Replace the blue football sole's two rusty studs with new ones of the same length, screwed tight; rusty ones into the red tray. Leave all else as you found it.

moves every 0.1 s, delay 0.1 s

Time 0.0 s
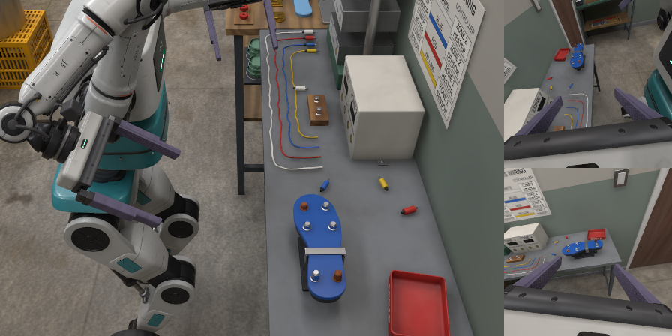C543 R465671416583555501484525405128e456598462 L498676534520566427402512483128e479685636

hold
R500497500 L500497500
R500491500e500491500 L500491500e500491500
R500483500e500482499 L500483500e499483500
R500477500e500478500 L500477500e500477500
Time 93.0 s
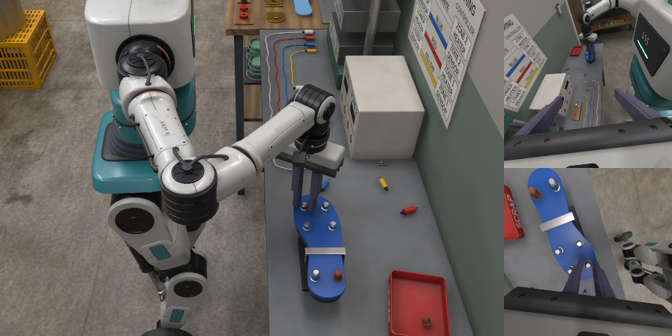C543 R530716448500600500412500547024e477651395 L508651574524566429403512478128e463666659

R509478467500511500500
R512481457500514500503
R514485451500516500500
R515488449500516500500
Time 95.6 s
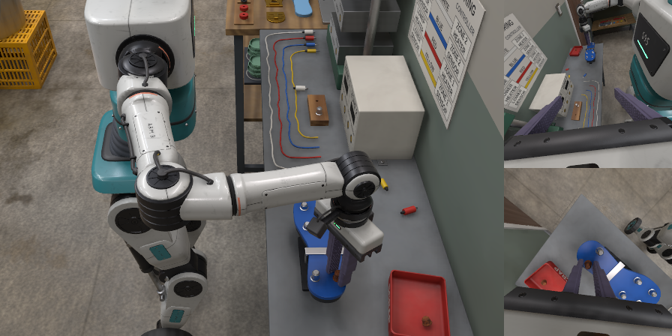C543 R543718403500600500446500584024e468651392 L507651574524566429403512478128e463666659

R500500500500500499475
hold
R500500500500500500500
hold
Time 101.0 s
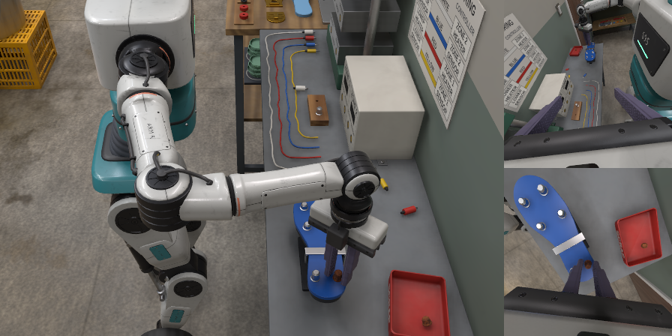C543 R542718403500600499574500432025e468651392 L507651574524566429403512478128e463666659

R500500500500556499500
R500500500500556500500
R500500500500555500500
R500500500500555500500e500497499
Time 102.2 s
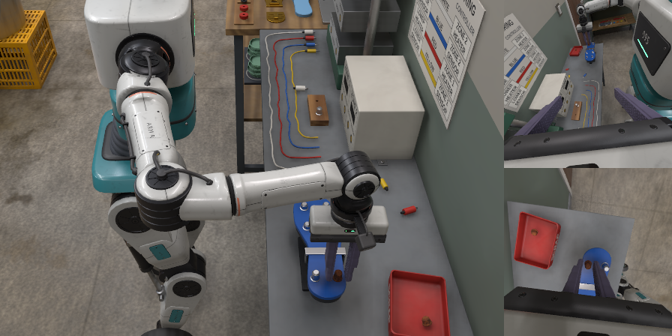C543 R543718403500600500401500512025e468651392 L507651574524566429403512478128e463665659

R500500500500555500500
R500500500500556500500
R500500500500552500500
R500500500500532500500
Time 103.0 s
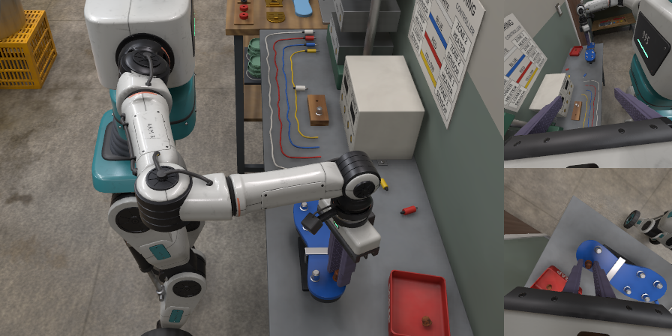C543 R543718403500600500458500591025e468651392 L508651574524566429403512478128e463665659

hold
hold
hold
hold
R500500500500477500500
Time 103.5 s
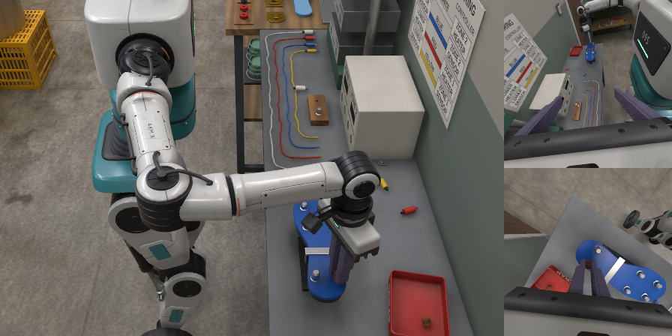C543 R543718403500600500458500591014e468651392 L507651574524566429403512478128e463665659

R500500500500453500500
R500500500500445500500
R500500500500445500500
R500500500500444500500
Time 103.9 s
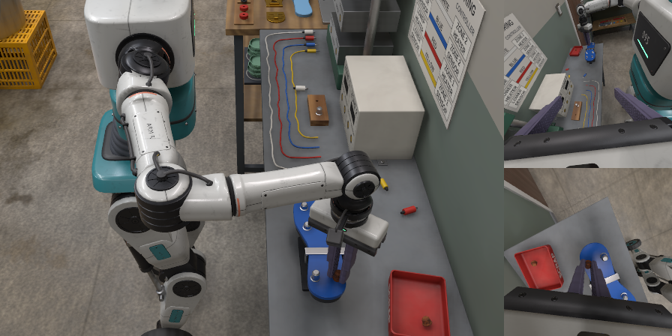C543 R543718403500600500412500547014e468651392 L507651574524566429403512478128e463665659

R500500500500444500500
R500500500500445500500
R500500500500445500500
R500500500500444500500
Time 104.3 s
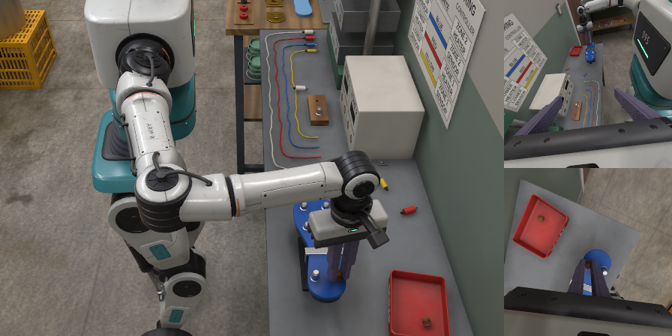C543 R542718403500600500406500466014e468651392 L507651574524566429403512478128e463665659

R500500500500444500500
R500500500500444500500
R500500500500445500500
R500500500500445500500
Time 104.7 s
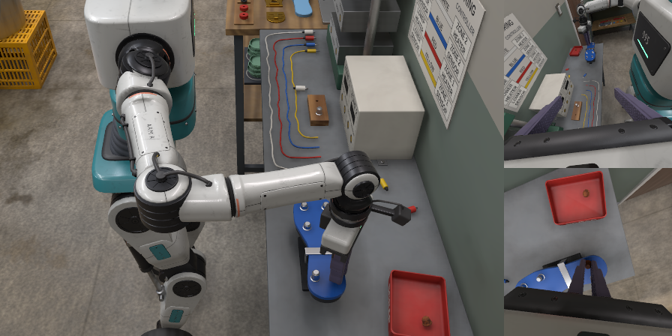C543 R542718403500600500463500407014e468652392 L507651574524566429403512478128e463665659

R500500500500444500500
R500500500500444500500
R500500500499445500500
R500500500499445500500
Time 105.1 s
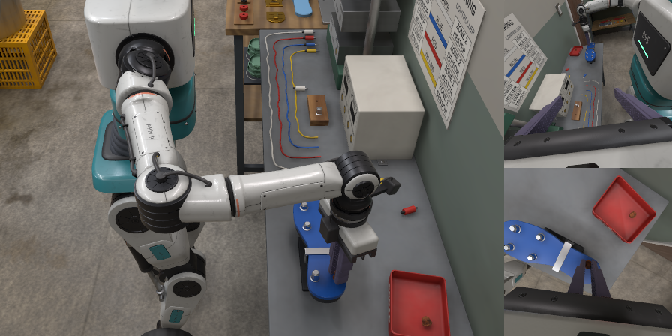C543 R542718403500600500544500410014e468652392 L508651574524566429403512478128e463665659

R500500500500444500500e500498499
R500500500500444500500
R500500500500445500500
R500500500500445500500
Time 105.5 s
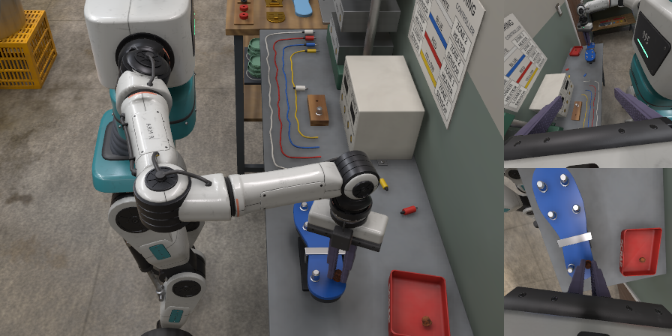C543 R542718403500600500596500473014e468651391 L508651574524566429403512478128e463665659

R500500500499444500500
R500500500499444500500
R500500500500444500500
R500500500500444500500
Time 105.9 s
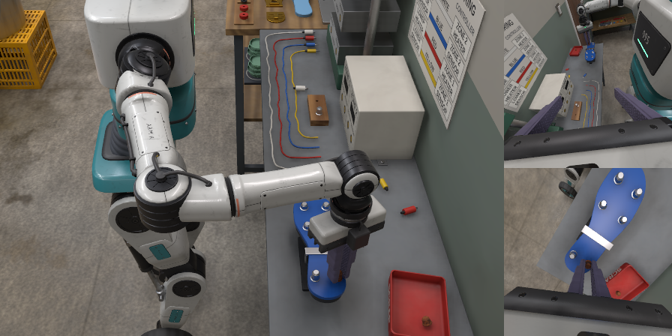C543 R543718403500600500585500553014e468651392 L508651574524566429403512478128e463665659

R500500500500445500500
R500500500500445500500
R500500500499448500511
R500500500499467500500
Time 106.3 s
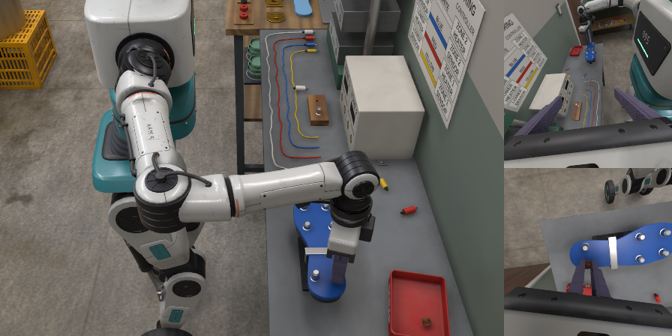C543 R543718403500600500518500598014e468652392 L508651574524566429403512478128e463665659

hold
hold
hold
hold
R500500500500523500500
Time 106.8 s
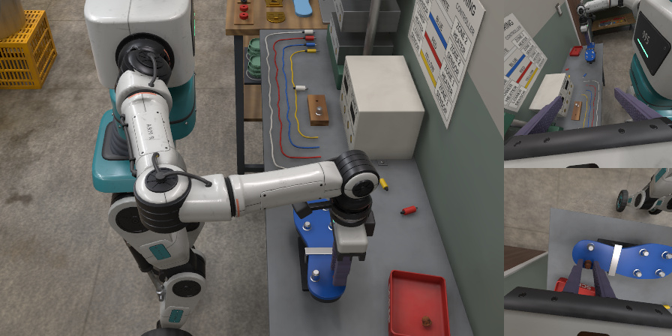C543 R543718403501600499499501600025e468652392 L508651574524566429403512478128e463665659

R500500500501546500500
R500500500501555500500
R500500500500556500500
R500500500500556500500
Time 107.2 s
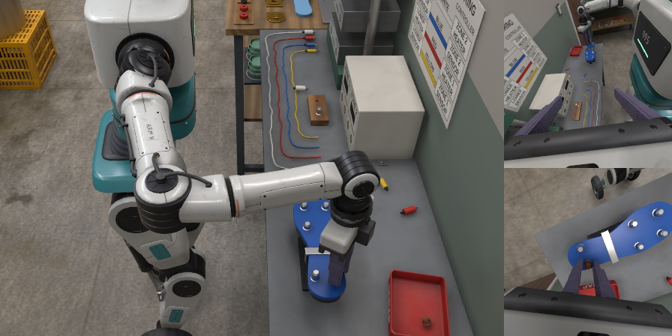C543 R543718403500600500560500580025e468652392 L508651574524566429403512478128e463665659

R500500500500555500500
R500500500500555500500
R500500500500556500500
R500500500500556499500
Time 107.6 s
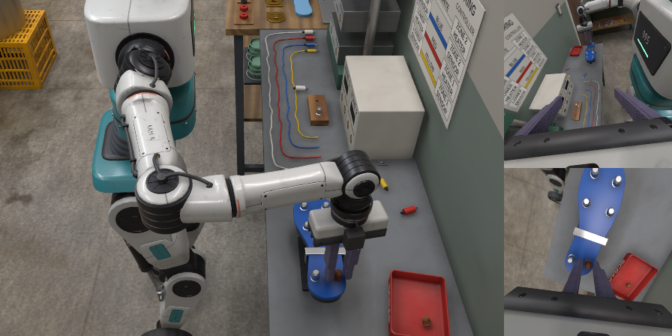C543 R542718403500600499600500509025e468652392 L508651574524566429403512478128e463665659

R500500500500555499500
R500500500500555500500
R500500500501556500500
R501500500500556499500
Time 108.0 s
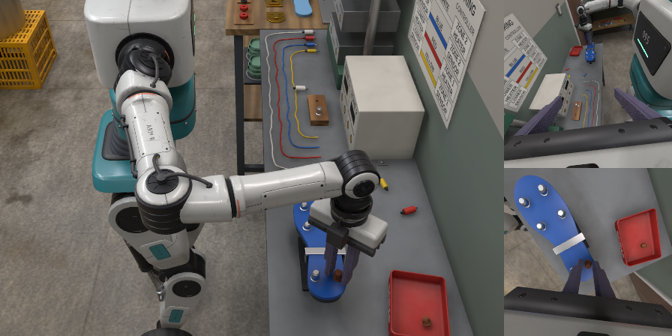C543 R542718403500600499574500432025e468653392 L507651574524566429403512478128e463665659

R500500500500555499500
R500500500500555500500
R500500500500555500500
R500500500500555500500
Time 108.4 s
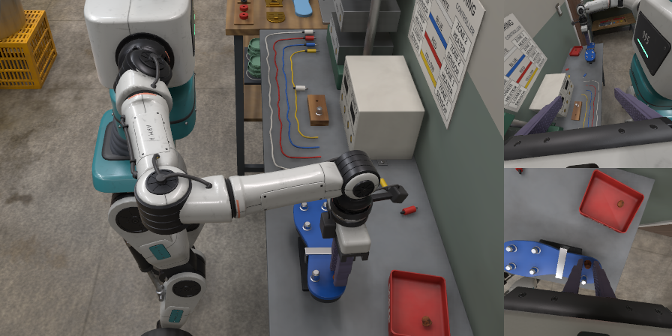C543 R543718403500600499499499400025e468653392 L507651574524566429403512478128e463665659

R500500500500556500500
R500500500500556499500e499497499
R500500500500555499500
R500500500500555500500
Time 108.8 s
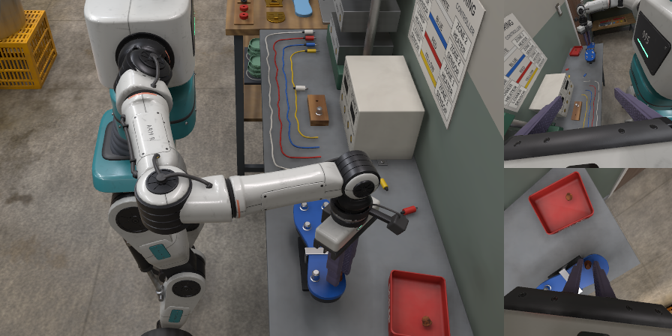C543 R543718403500600499425500434025e468652392 L508650574524566429403511478128e463665659

R500500500500556500500
R500500500500556500500
R500500500500555500500
R500500500500555500500
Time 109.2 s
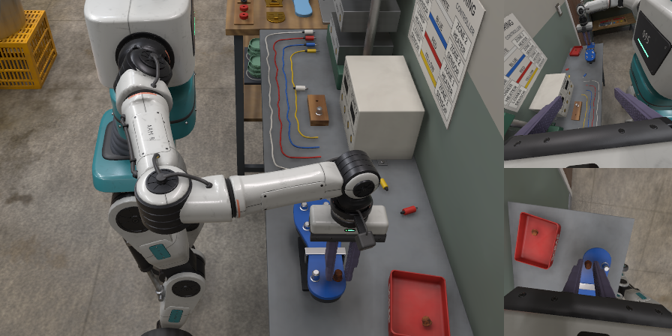C543 R543718403500600499401500512025e468652392 L508651574524566429403512478128e462665659

R500500500500556500500
R500500500500556499500
R500500501500551499500
R500500500501532500500
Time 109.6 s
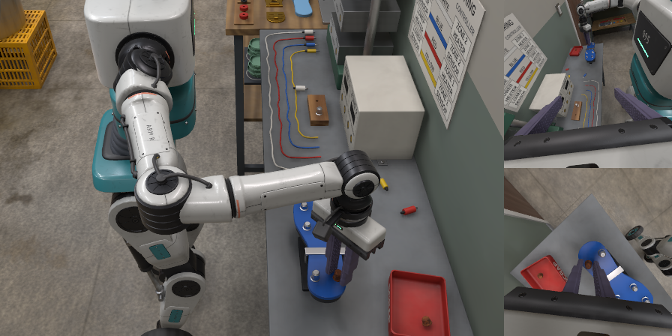C543 R543718403501600499442501581025e468653392 L508651574524566429403512478128e462665659

hold
R500500500500502500500
R500500500500500500475
hold
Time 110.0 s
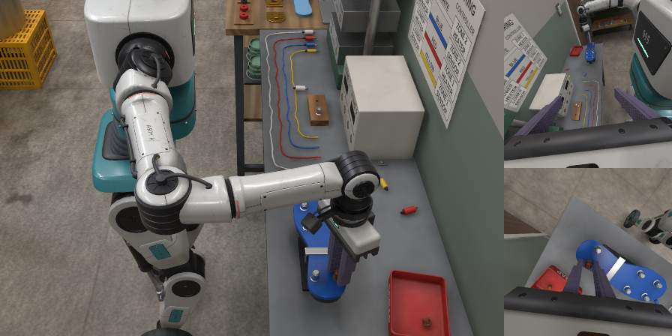C543 R543718403500600500458500591025e468653392 L508651574524566429403512478128e462665659

hold
hold
hold
hold
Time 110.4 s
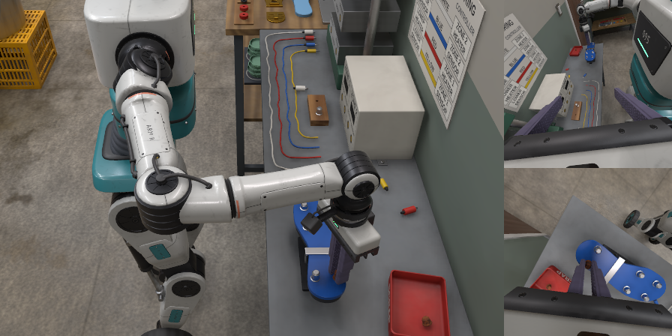C543 R543718403500600500458500591014e468653392 L507651574524566429403512478128e462665659

R500500500
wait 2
R500500500499477500500
R500500500499453500500
R500500500500445500500
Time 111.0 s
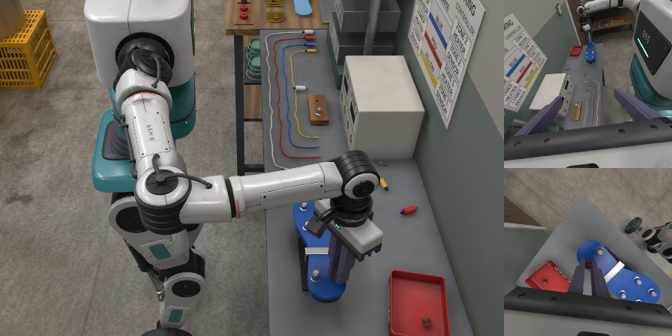C543 R543718403500600500438500578014e468653392 L508651574524566429403512478128e462665659

R500500500500445500500
R500500500499445500500
R500500500499444500500e501497499
R500500500500444500500
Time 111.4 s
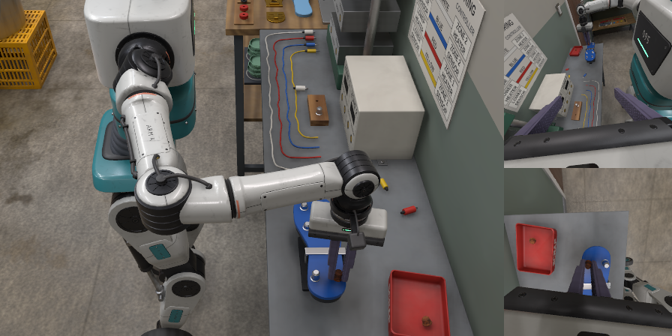C543 R543718403500600500400500507014e468653392 L508651574524566429403512478128e462665659

R500500500500445500500
R500500500500445500500
R500500500500444500500
R500500500500444500500
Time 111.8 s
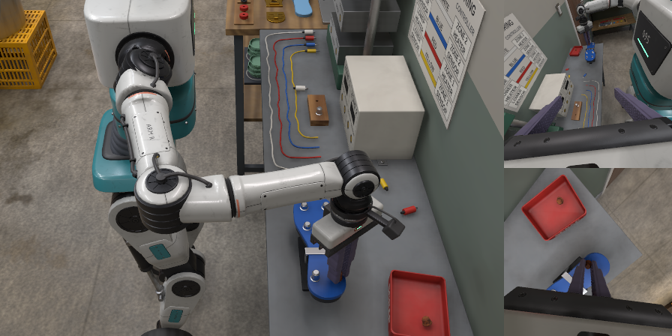C543 R542718403500600500428500430014e468652392 L508651574524566429403512478128e462665659

R500500500500445500500
R500500500500445500500
R500500500500444500500
R500500500500444500500
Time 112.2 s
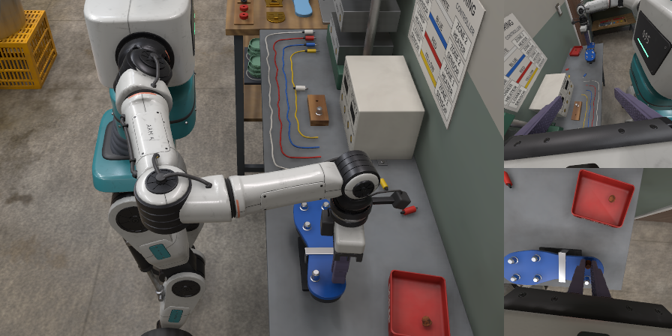C543 R542717403500600500504500400014e468652392 L507651574524566429403512478128e462665659

R500500500500445500500
R500500500500445500500
R500500500500444500500
R500500500499444500500
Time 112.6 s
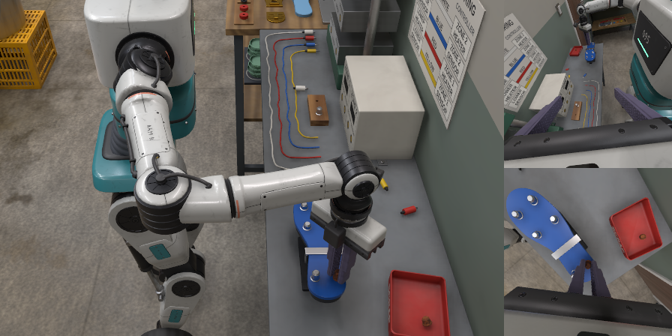C543 R542717403500600500577500436014e468652392 L508651574524566429403512478128e462665659

R500500500499445500500
R500500500500445500500
R500500500500444500500
R500500500500444500500
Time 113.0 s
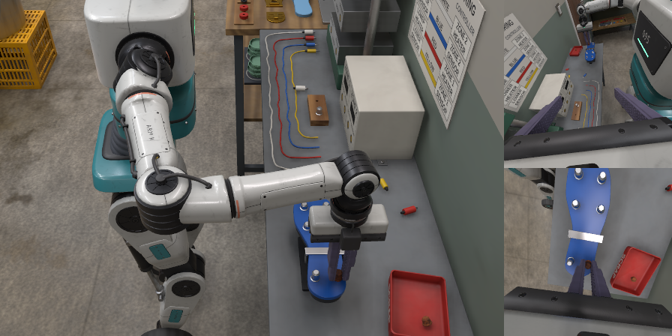C543 R543717403500600500599500514014e468653392 L508651574524566429403512478128e462665659

R500500500500445500500e501497499
R500500500500445500500
R500500500500444500500
R500500500500444500500
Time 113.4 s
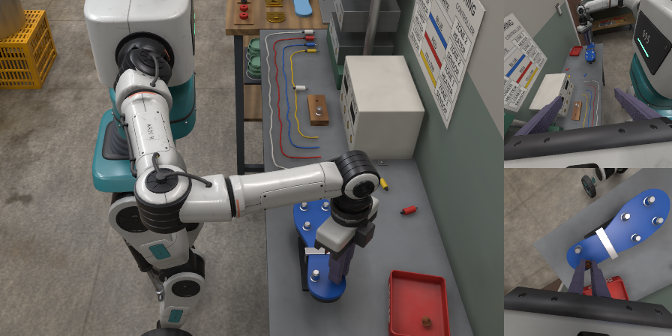C543 R543717403500600500556500583014e468652392 L507651574524566429403512478128e462665659

R500500500500449500511
R500500500500468500500
hold
R500500500500498500500
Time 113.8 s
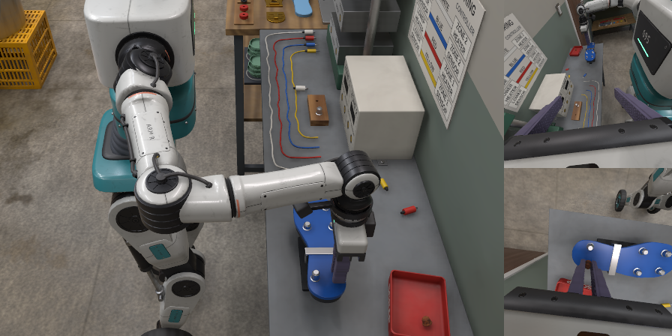C543 R543717403500600500499500600014e468652392 L508651574524566429403512478128e462665659

hold
hold
hold
hold
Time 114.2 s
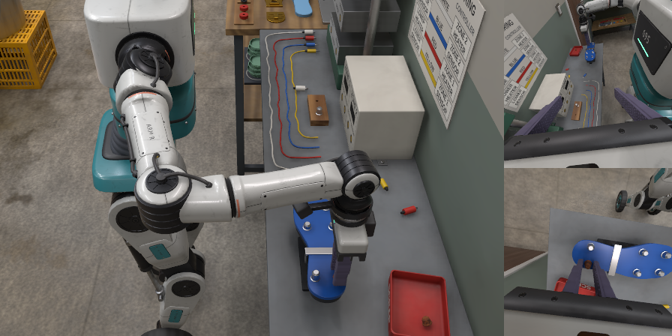C543 R543717403500600500499500600025e468652392 L508651574524566429403512478128e462665659

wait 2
R500500500500523500500
R500500500500547500500
R500500500500555500500
R500500500500555500500
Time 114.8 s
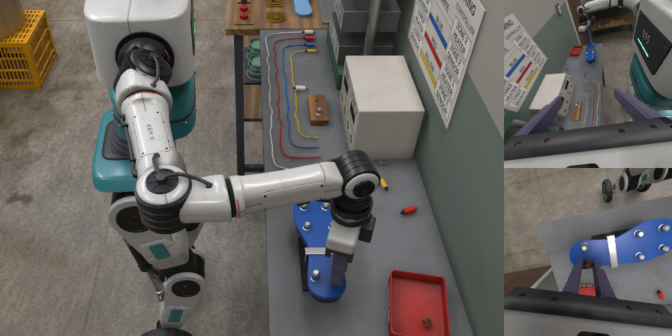C543 R543717403500600500542500591025e468652392 L508651574524566429403512478128e462665659

R500500500500556500500
R500500500500556500500
R500500500500555500500
R500500500500555500500
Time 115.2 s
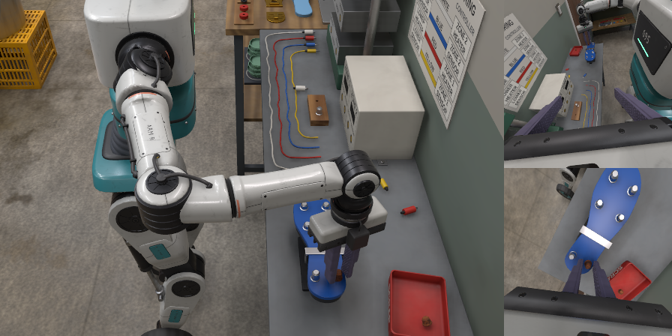C543 R542717403500600500596500529025e468653392 L508651574524566429403512478128e462665659

R500500500500556499500
R500500500500556499500
R500500500500555500500
R500500500500555500500
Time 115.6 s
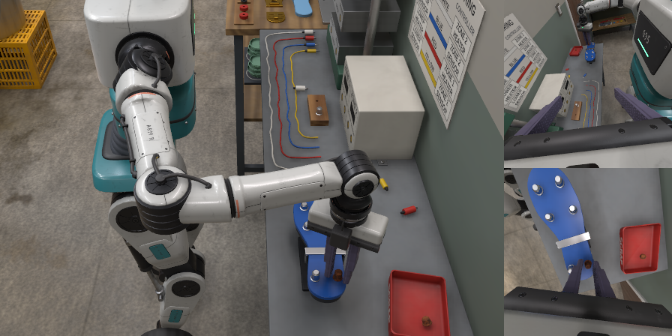C543 R542717403500600499586500448025e468653392 L507651574524566429403512478128e462665659

R501500500500555500500e500497499
R500500500500556499500
R500500500500556499500
R500500500500555500500
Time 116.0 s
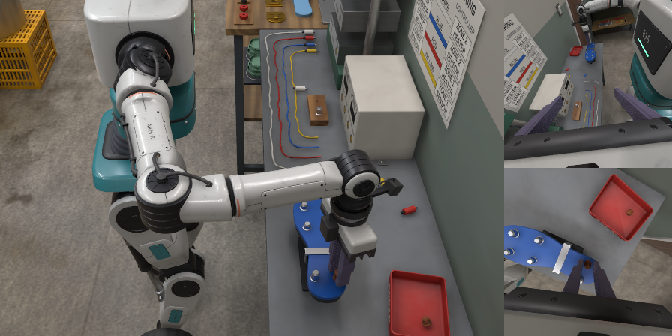C543 R543717403500600499519499402025e468652392 L508651574524566429403512478128e462665659

R500500500500555500500
R500500500500556500500
R500500500500556500500
R500500500500555499500
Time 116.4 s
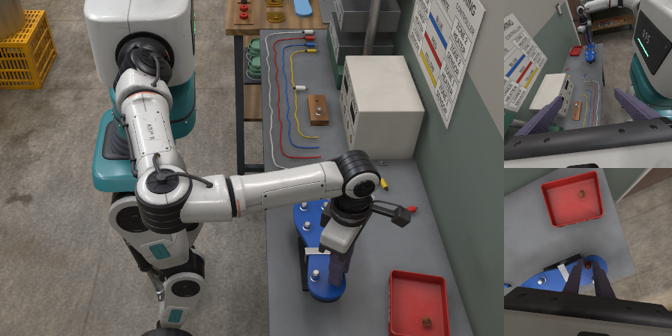C543 R543717403500600499440499420025e468652392 L507651574524566429403512478128e462665659

R500500500500555499500
R500500500500555500500
R500500500500556500500
R500500500500556500500
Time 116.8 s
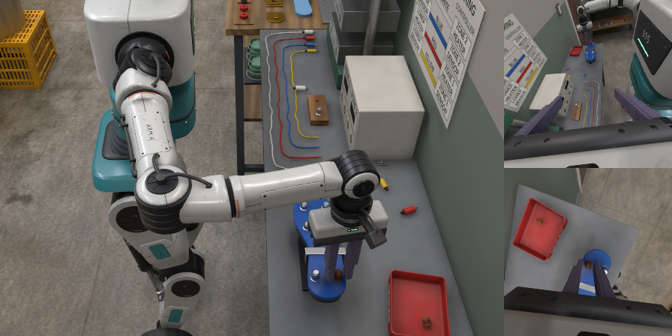C543 R543717403500600499400500491025e468652392 L507651574524566429403512478128e462665659

R500500500500555500500
R500500500501555500500
R500500500500556500500
R500500500500552500500
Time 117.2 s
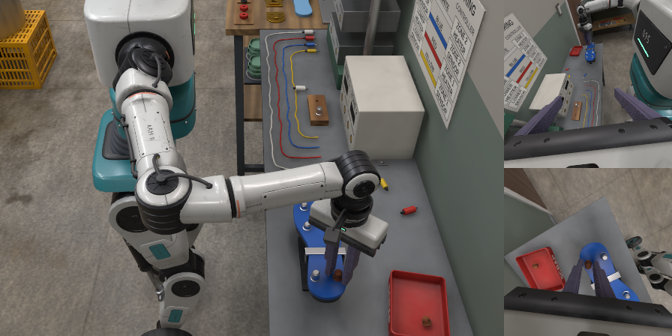C543 R543717403500600500427500568025e468653392 L508651574524566429403512478128e462665659

R500500501500532500500
R500500500500511500500
hold
R500500500500500500475
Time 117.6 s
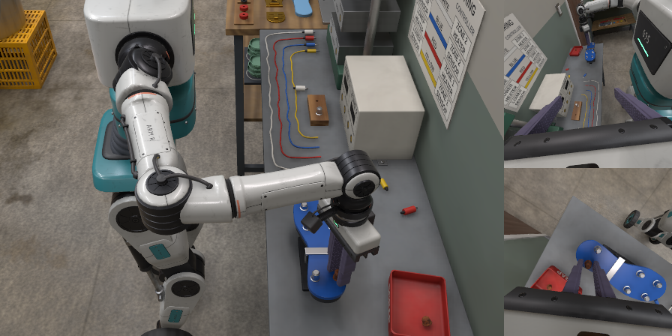C543 R543717403500600500458500591025e468653392 L508651574524566429403512478128e462665659

hold
hold
hold
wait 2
R500500500500477500500
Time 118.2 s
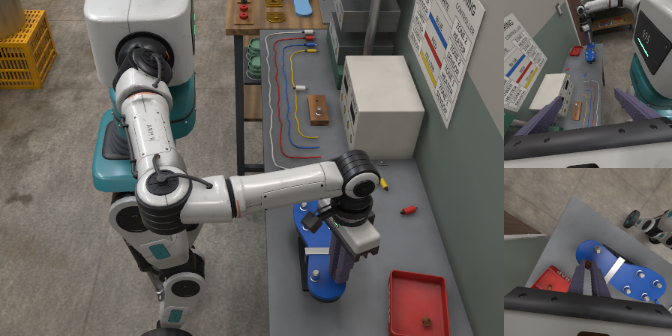C543 R543717403500600500459500591014e468653392 L507651574524566429403512478128e462665659

R500500500500453500500
R500500500500445500500
R500500500500445500500
R500500500500444500500
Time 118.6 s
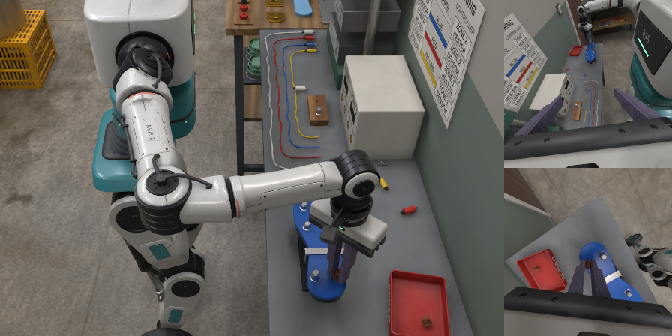C543 R543717403500600500417500556014e468653392 L508651574524566429403512478128e462665659

R500500500500444500500
R500500500500445500500
R500500500500445500500
R500500500500444500500
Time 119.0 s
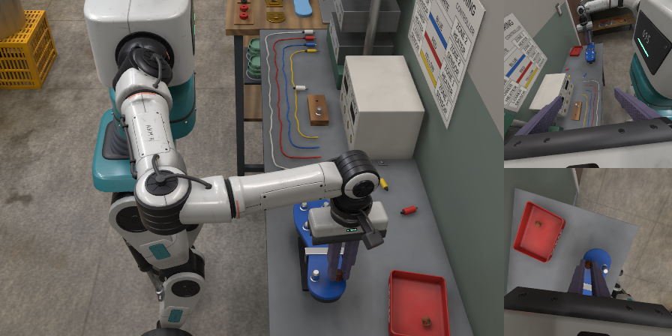C543 R543717403500600500403500476014e468653392 L507651574524566429403512478128e462665659

R500500500500444500500
R500500500500445500500
R500500500499445500500
R500500500499444500500
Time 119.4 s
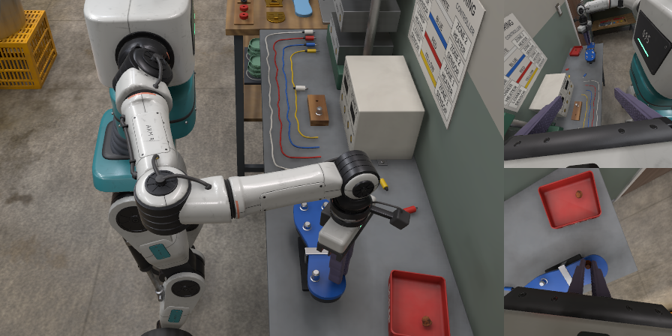C543 R543717403500600500453500412014e468653392 L508651574524566429403512478128e462665659

R500500500500444500500
R500500500500445500500
R500500500499445500500
R500500500499444500500
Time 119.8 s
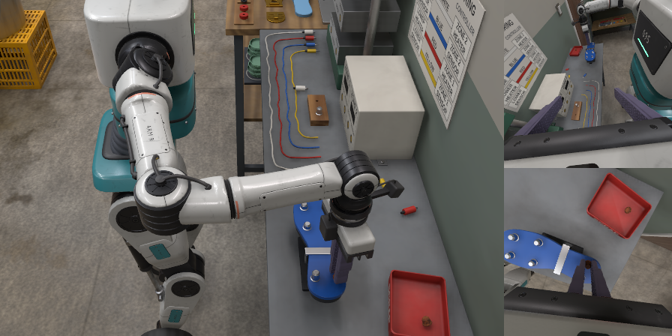C543 R542717403500600500534500406014e468653392 L508651574524566429403512478128e462665659

R500500500500444500500
R500500500500444500500
R500500500499444500500
R500500500499445500500
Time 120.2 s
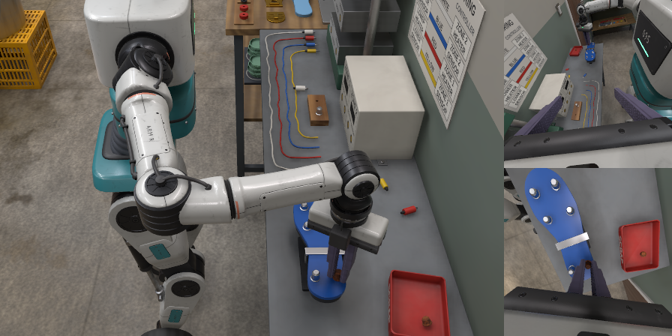C543 R542717403500600500593500463014e468653392 L508651574524566429403512478128e462665659

R500500500500445500500
R500500500500444500500e501496499
R500500500499444500500
R500500500499445500500
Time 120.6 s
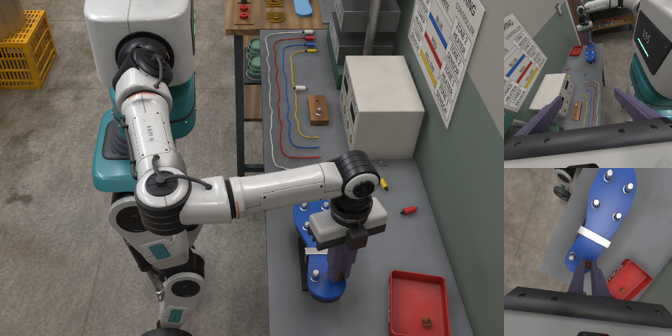C543 R543717403500600500590500544014e468653392 L507651574524566429403511478128e462665659

R500500500500445500500
R500500500500444500500
R500500500499448500511
R500500500500468500500
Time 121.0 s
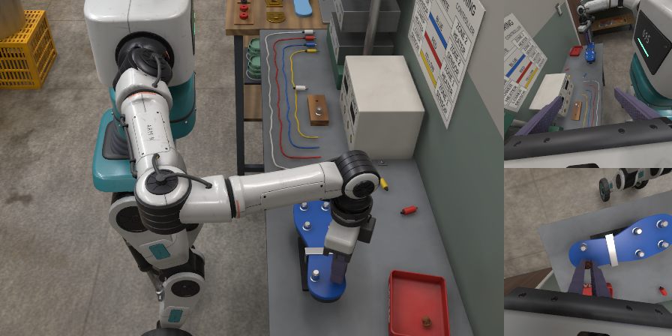C543 R543717403500600500528500596014e468653392 L508651574524566429403512478128e462665659

R500500500500489500500
hold
hold
R500500500500500500500
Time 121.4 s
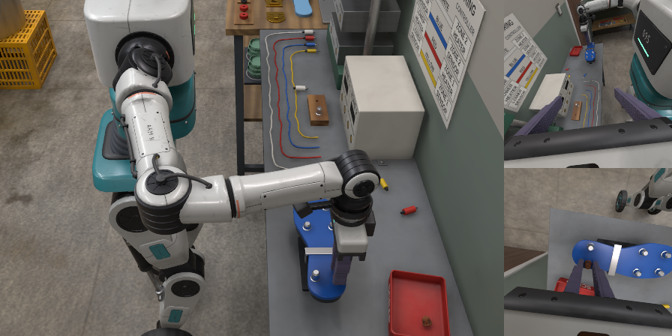C543 R542717403500600500499500600025e468653392 L507651574524566429403512478128e462665659

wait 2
R500500500500521500500
R500500500500542500500
R500500500500550500500
R501500500500550500500
